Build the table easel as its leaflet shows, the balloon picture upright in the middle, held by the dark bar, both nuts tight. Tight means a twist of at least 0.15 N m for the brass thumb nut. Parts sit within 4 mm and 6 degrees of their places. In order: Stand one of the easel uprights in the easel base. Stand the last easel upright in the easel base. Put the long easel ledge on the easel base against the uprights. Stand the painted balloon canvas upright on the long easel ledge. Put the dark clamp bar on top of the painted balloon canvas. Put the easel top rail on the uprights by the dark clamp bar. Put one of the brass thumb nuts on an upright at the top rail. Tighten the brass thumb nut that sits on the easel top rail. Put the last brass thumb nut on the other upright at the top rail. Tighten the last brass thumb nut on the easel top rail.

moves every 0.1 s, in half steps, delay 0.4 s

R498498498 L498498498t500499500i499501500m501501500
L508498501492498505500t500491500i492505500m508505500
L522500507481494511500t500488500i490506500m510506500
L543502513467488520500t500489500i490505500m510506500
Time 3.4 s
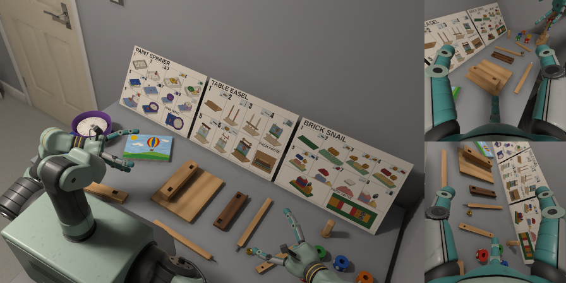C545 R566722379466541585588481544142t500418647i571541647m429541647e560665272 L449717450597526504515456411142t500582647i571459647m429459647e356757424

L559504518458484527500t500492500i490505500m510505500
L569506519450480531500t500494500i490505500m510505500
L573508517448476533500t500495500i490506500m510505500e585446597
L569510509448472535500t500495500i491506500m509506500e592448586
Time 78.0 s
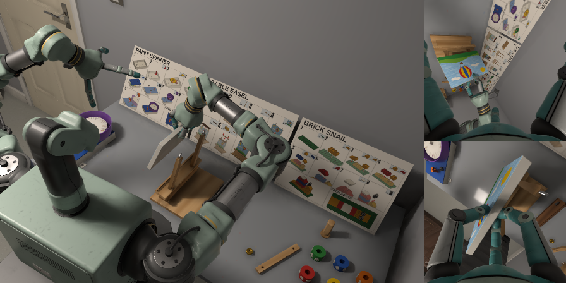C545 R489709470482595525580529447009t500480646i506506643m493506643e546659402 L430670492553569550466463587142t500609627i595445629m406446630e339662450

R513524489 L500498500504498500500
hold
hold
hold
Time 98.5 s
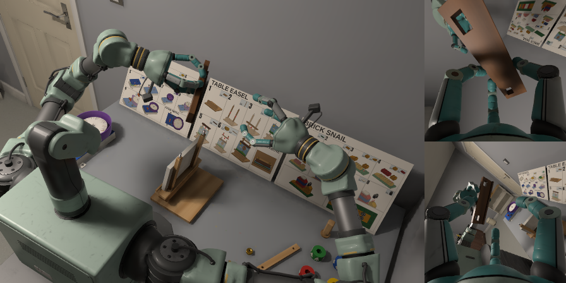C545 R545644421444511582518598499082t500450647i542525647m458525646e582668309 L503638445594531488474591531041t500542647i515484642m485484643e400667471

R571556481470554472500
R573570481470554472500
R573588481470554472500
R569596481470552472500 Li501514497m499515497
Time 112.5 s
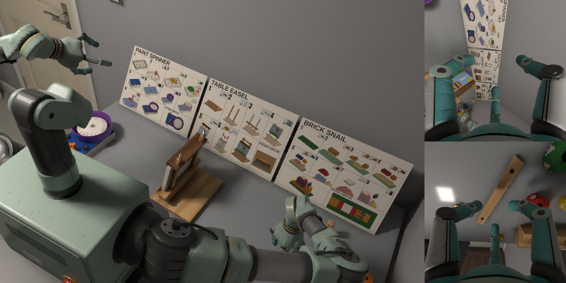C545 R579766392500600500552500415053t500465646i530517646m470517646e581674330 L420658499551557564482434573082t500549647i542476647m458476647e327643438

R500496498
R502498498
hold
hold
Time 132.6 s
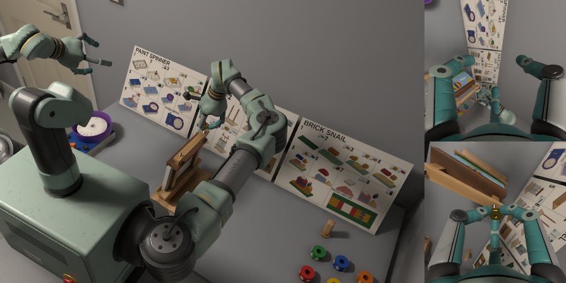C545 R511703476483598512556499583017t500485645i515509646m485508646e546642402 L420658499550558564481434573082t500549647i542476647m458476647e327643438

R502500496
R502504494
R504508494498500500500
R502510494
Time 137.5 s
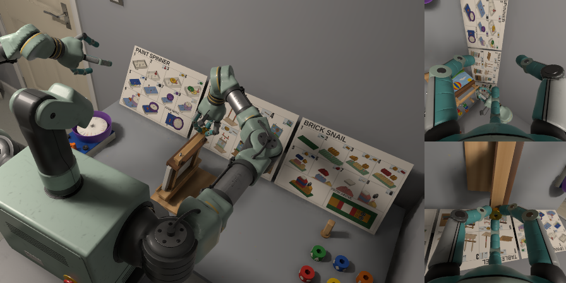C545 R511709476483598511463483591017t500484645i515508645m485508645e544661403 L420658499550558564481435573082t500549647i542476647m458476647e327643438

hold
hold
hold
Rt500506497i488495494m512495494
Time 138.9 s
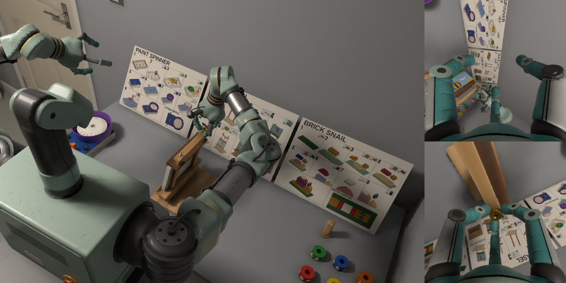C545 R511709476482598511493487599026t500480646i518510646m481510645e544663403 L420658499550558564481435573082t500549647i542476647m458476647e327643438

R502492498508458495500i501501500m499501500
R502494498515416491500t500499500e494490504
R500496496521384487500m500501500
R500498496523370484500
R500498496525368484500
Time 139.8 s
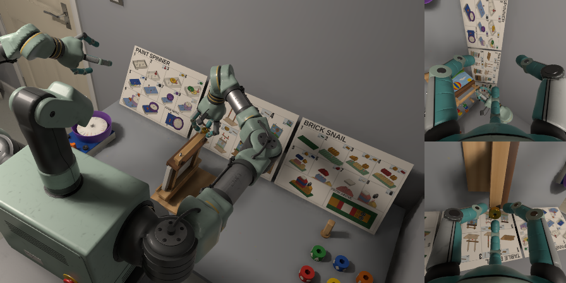C545 R511708476483598511442481579033t500475646i521512646m479512646e544660403 L420658499550558564481434573082t500549647i542476647m458476647e327642438

R502496496523366486500
R500496496523366486500
R502496496525366486500
R502498496525368484500
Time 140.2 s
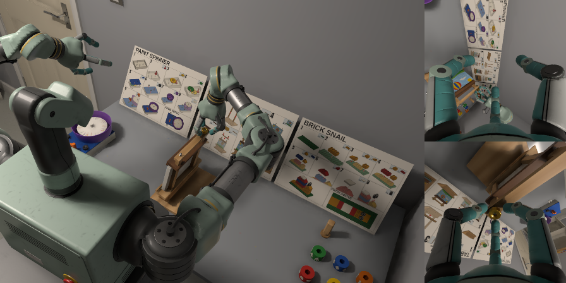C545 R511708476483598511402482504033t500475646i521512646m479513646e545655403 L420658499550558564481434573082t500549647i542476647m458476647e327643438

R502498496525368484500
R500496496525368484500
R500498496523366484500
R500496496523366486500e492492505
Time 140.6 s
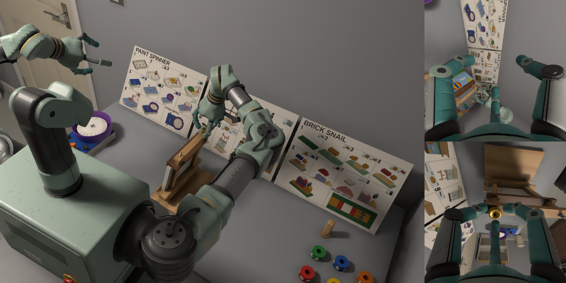C545 R511708476482598511427494432033t500475646i521512646m479513646e545652403 L420658499550558564481435573082t500549647i542476647m458476647e327643438

R500496496523366486500
R500498496525368486500
R502498496525368484500
R502496496525368484500
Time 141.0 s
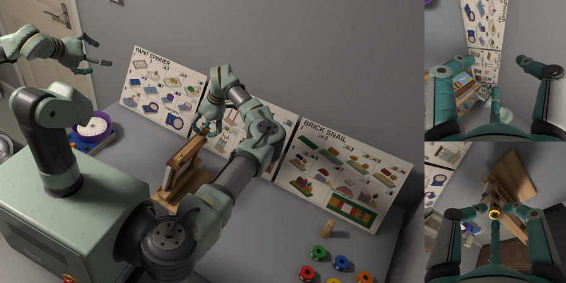C545 R511708476483598511495510401033t500475646i521512646m479513646e545649403 L420658499550558564481434573082t500549647i542476647m458476647e327643438

R502496496525366484500
R500496496523366486500
R500498496523366486500
R500498496523366484500
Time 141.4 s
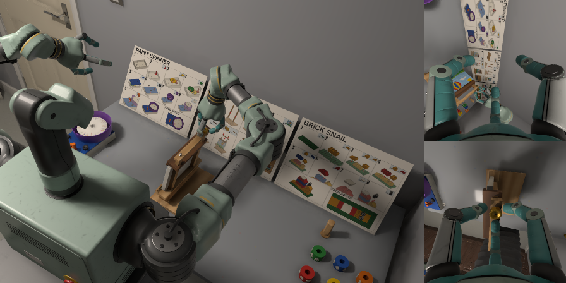C545 R511708476483598511565520427033t500475646i521512646m479513646e545648403 L420658499550558564481435573082t500549647i542476647m458476647e327643438

R502498496525366484500
R502498496525368484500
R502496496523368486500
R502498496523368486500
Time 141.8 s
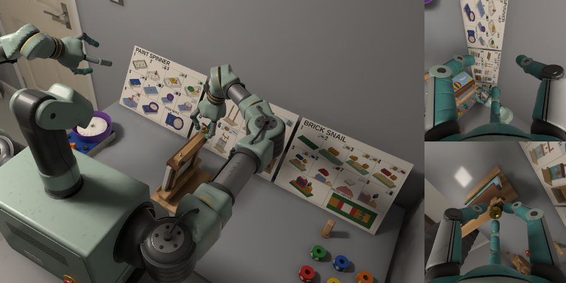C545 R511708476482598511598518496033t500475646i521512646m479513646e545646403 L420658499550558564481434573082t500549647i542476647m458476647e327643438

R500496496523374486500
R500498496517408489500
hold
hold
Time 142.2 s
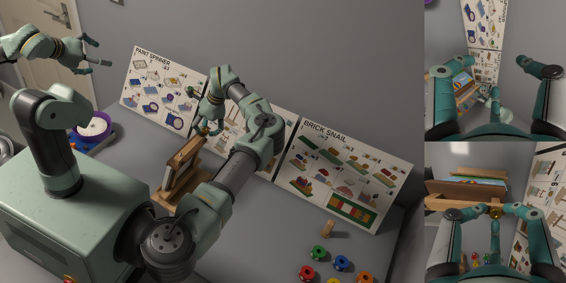C545 R511708476483598511574505567033t500475646i521512646m479513646e545644403 L420658499550558564481435573082t500549647i542476647m458476647e327643438

hold
hold
hold
hold
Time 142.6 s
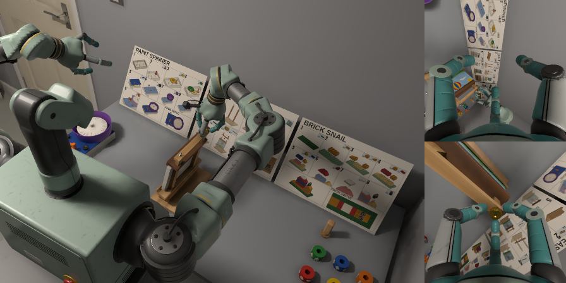C545 R511708476483598511533495594033t500475646i521512646m479513646e545643403 L420658499550558564481435573082t500549647i542476647m458476647e327643438

hold
R502496494
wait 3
R500498498500500502500t500504500i497498500m503498500
Rt500512500i490494500m510494500
hold
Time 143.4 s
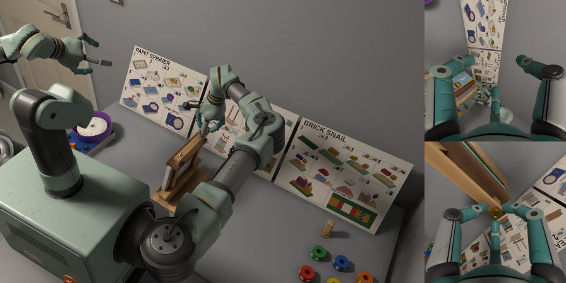C545 R511708476483598511533495594033t500475646i521512646m479513646e545643403 L420658499550558564481435573082t500549647i542476647m458476647e327643438

Rt500506500i495497500m505497500
Rt500503498i495497497m505497497
R500498498498506500500t500508495i489494493m511493493
R500498498492544505500t500512493i484491490m516490490
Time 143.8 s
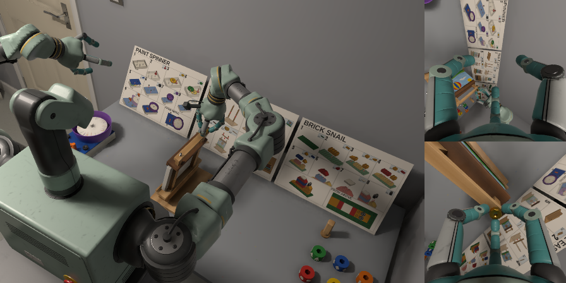C545 R511708476482598511533495594020t500483647i516509647m484510647e545644403 L420658499550558564481434573082t500549647i542476647m458476647e327643438

R500496498483588509500i485492491m515491491
R502496496477624514500i486493492
R502496496475638516500e498518502
R502496496475640516500
R502496496475642516500m514490491
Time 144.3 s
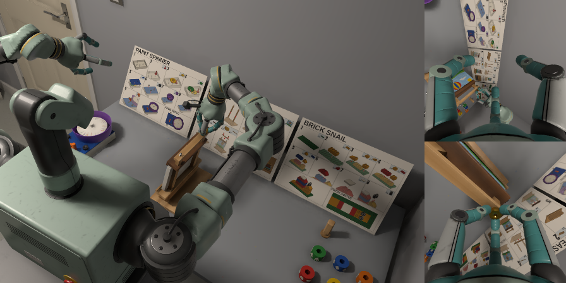C545 R511708476482598511543498590018t500483646i515508646m485509646e544644403 L420658499550558564481435573082t500549647i542476647m458476647e327643438

R502496494475642516500
R502498494475642516500
R500498494475642516500
R500498496475640516500
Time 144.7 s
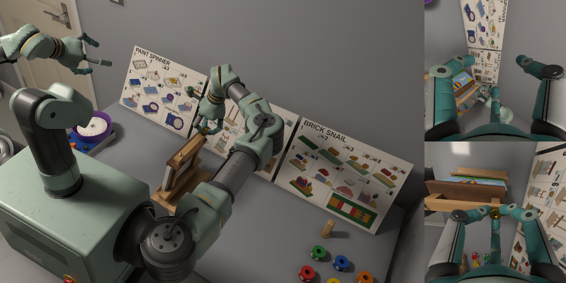C545 R511708476482598510593514534018t500483646i515508646m485510646e545646403 L420658499550558564481434573082t500549647i542476647m458476647e327642438

R500496496473640516500
R500496496473640516500
R500496496473642516500m513489491
R500498496475642514500
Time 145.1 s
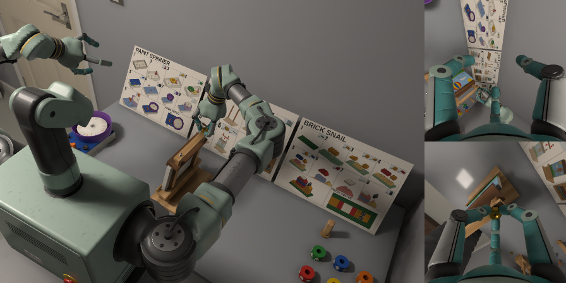C545 R511708476482598511586521453018t500483646i515508646m485509646e545648403 L420658499550558564481435573082t500549647i542476647m458476647e327643438

R500498496475642514500e494520504
R502498496475642514500
R502496496473642516500
R502496496473642516500
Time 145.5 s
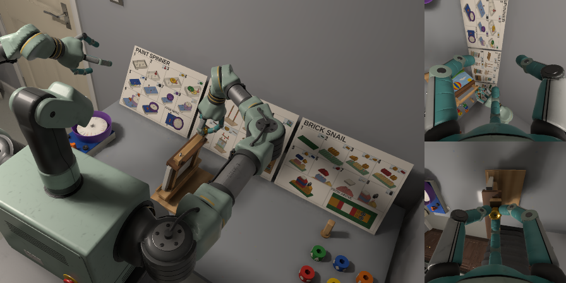C545 R511708476482598511523515404018t500483646i515508646m485509646e545649403 L420658499550558564481435573082t500549647i542476647m458476647e327643438

R500496496475640516500
R500498496475640516500
R500498496475640516500
R500498496475642516500
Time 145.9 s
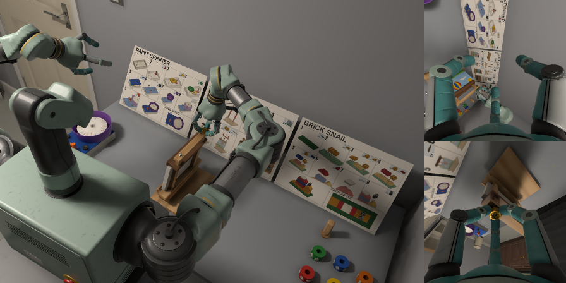C545 R511708476482598511444499417018t500483646i514508646m485509646e545652403 L420658499550558564481435573082t500549647i542476647m458476647e327643438

R500498496475642516500
R500496496475642516500e490528505
R502498496475642516500
R502498496473640518500
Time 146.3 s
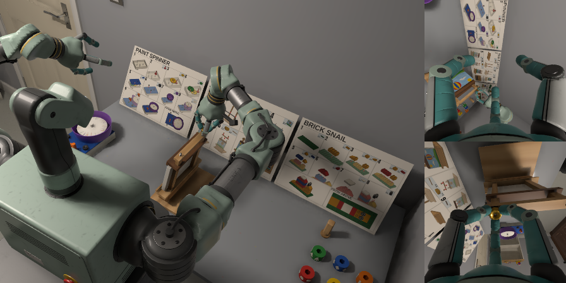C545 R511708476482598511403484484018t500483646i514508646m485509646e545655403 L420658499550558564481434573082t500549647i542476647m458476647e327643438

R502498496475640516500
R500498496475634516500
R500496496483596511500
R500496496490552507500
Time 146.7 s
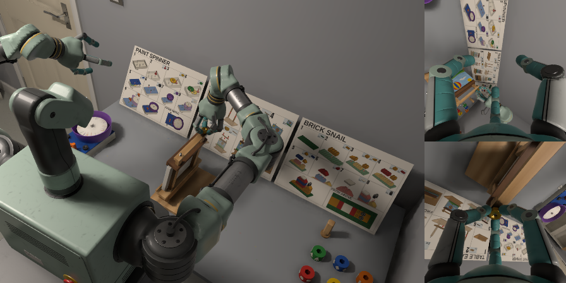C545 R511708476483598511424480562018t500483646i514508646m485509646e544659403 L420658499550558564481434573082t500549647i542476647m458476647e327643438

hold
R502496496500504500500
Rm513489492
hold
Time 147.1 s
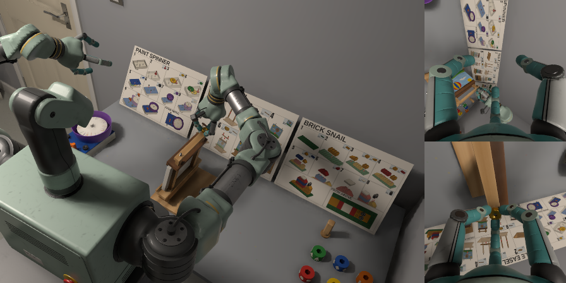C545 R511708476482598511483486598018t500483646i514508646m485509646e544662403 L420658499550558564481435573082t500549647i542476647m458476647e327643438

hold
Rt500506497i493497496m507495496
Rt500501500i500499500m501500500
Rt500499500i501501500m499501500
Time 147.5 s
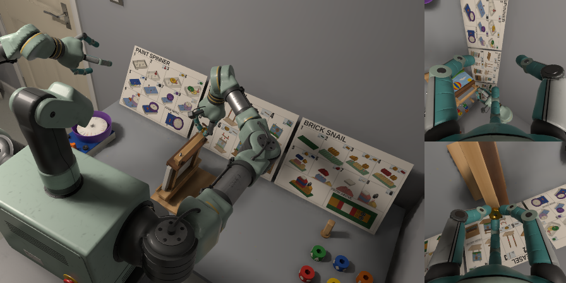C545 R511708476482598511487487598018t500483646i514508646m485509646e544662403 L420658499550558564481435573082t500549647i542476647m458476647e327643438

R500498496t500497500i502501500m498501500
R500498496t500496500i503502500m497502500
Rt500494500i505503500m495502500
Rm496502500
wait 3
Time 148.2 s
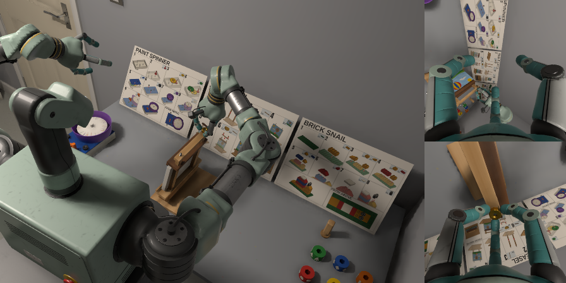C545 R511708476482598511487487598025t500479646i517510646m482511646e544662403 L420658499550558564481434573082t500549647i542476647m458476647e327643438

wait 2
R502496496504476498500
R502496496514432493500
R502496496521392489500
R500496496525368484500
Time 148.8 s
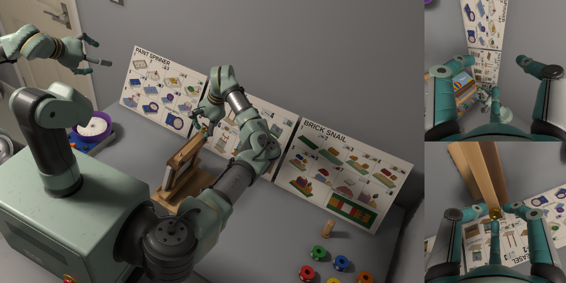C545 R511708476482598511487487598033t500475647i521512646m478512646e544662403 L420658499550558564481435573082t500549647i542476647m458476647e327643438

R500496496525362484500
R500496496525360484500
R502498496525358484500
R502498496527358484500
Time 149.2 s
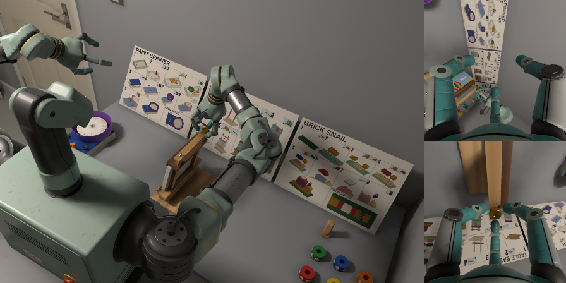C545 R511708476482598511442480579033t500475647i521512646m478512646e544659403 L420658499550558564481434573082t500549647i542476647m458476647e327643438

R502498496527358484500
R502496496527360486500
R500496496525360486500
R500498496525360484500
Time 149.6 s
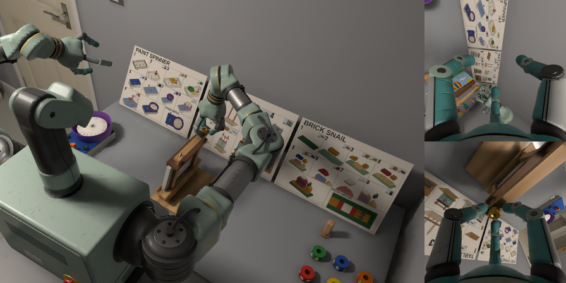C545 R511708476482598511402482509033t500475647i521512646m478512646e545655403 L420658499550558564481434573082t500549647i542476647m458476647e327643438

R500498496527358484500
R502496496527358484500
R502496496527358484500
R502496496527360484500e496494502
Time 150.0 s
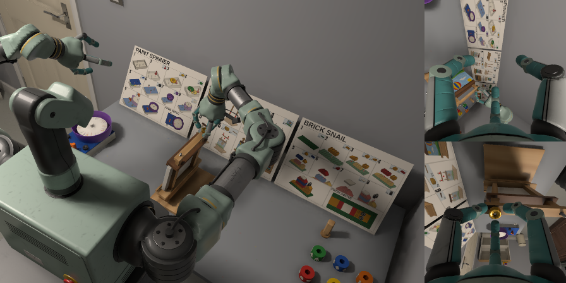C545 R511708476482598510426493433033t500475647i521512646m478512646e545652403 L420658499550558564481434573082t500549647i542476647m458476647e327643438

R500496496527360484500
R500498496525360484500
R500498496525358484500
R500498496525358484500
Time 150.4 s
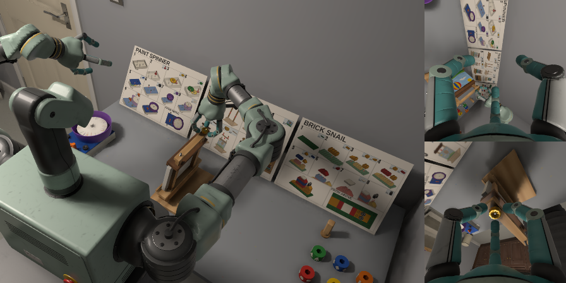C545 R511708476482598511498511401033t500475647i521512646m478512646e545649403 L420658499550558564481434573082t500549647i542476647m458476647e327643438

R502498496527358486500
R502496496527360486500
R502496496527360486500
R502498496527360484500
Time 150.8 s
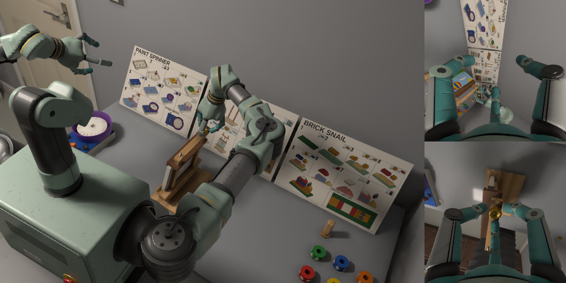C545 R511708476482598510572520433033t500475647i521512646m478512646e545648403 L420658499550558564481434573082t500549647i542476647m458476647e327642438

R500498496527358484500
R500498496525358484500
R500496496525358484500
R502496496527360484500
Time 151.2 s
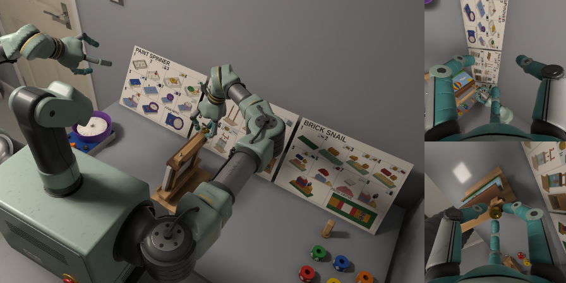C545 R511708476482598511598517509033t500475647i521512646m478512646e545646403 L420658499550558564481435573082t500549647i542476647m458476647e327642438

R502498496523384486500
R502498496513426491500
hold
hold
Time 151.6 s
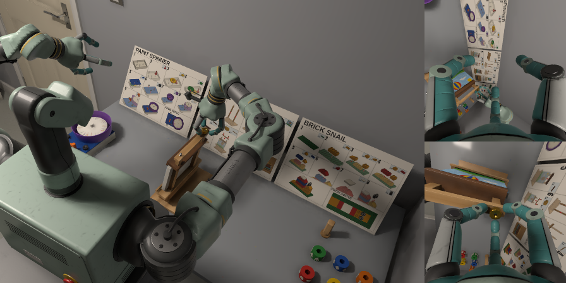C545 R511708476482598511568505573033t500475647i521512646m478512646e545644403 L420658499550558564481434573082t500549647i542476647m458476647e327642438

hold
hold
Rt500508500i493496500m506497500
Rt500512500i490495500m510495500
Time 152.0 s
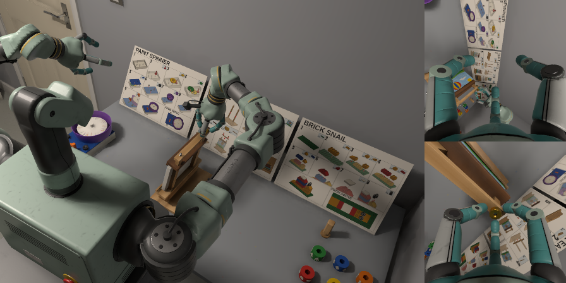C545 R511708476482598511532495595033t500475647i521512646m478512646e544643403 L420658499550558564481434573082t500549647i542476647m458476647e327642438

Rt500512500i490495500
R500496496502500500500t500501500i496498500m506497500
R500498496t500504498i496497498m503498498
R500498496500508502500t500509495i490493493m510494494
R500498496492542505500t500514493i484490490m515491491
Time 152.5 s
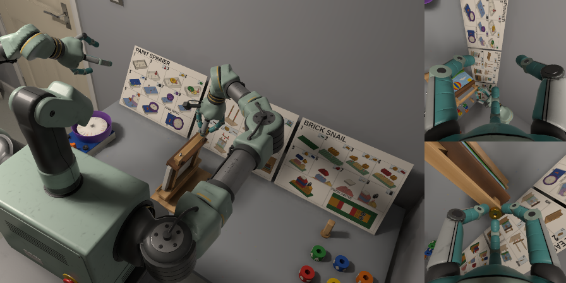C545 R511708476482598510532496595020t500482647i516509647m484510647e544643403 L420658499550558564481434573082t500549647i542476647m458476647e327642438

R500498496485584509500t500515493i484490490m516491491
R500498496479616513500t500514493e496514502
R500498496477628516500i484492491m514489491
R502498496477632516500m514488491
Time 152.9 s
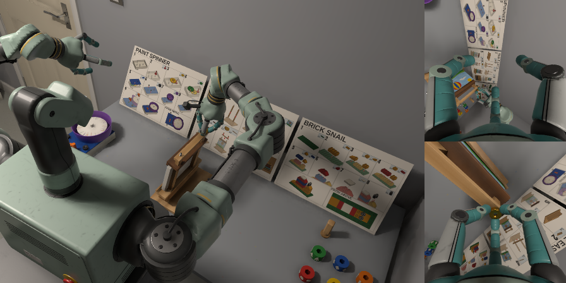C545 R511708476482598511534495594019t500483647i515509647m485509647e545643403 L420658499550558564481434573082t500549647i542476647m458476647e327642438

R502496496477632516500i483493491
R502496496477632514500
R500496496477632514500
R500496496475632516500i483493491m513487491
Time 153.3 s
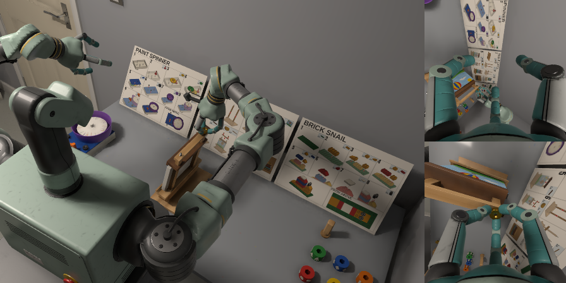C545 R511708476482598511583509556017t500484646i515507646m486511646e545645403 L420658499550558564481435573082t500549647i542476647m458476647e327643438

R500496496477634516500e496518504
R502498496477634516500
R502498494477634514500
R502498494475632516500
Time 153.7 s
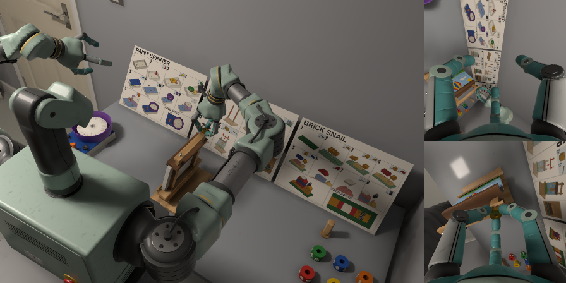C545 R511708476483598511596519482017t500484646i515508646m486510646e545646403 L420658499550558564481435573082t500549647i542476647m458476647e327643438

R500496496475632516500
R500496496475632516500
R500496496477632514500
R500498496477632514500
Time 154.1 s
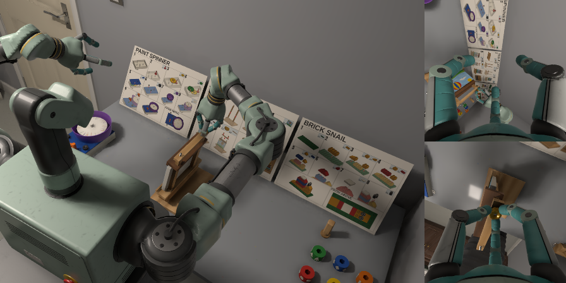C545 R511708476483598511554519418017t500484646i514508646m485510646e545649403 L420658499550558564481435573082t500549647i542476647m458476647e327643438

R500498496477632514500i483493491m514486491
R500498496475632516500e492522505 Le504496504
R500498496475632516500
R500498496475634516500
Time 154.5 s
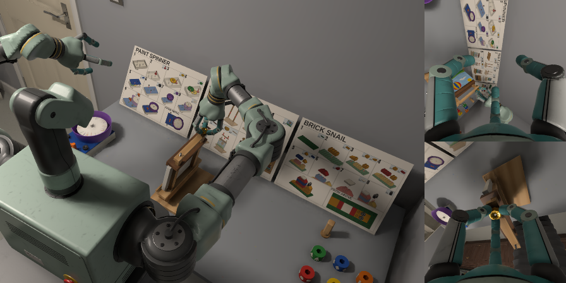C545 R511708476482598511481508402017t500484646i514508646m485510646e545650403 L420658499550558564481435573082t500549647i542476647m458476647e327643438

R500498496477634516500
R500498496477632514500
R502498496477632514500
R500496496475632516500
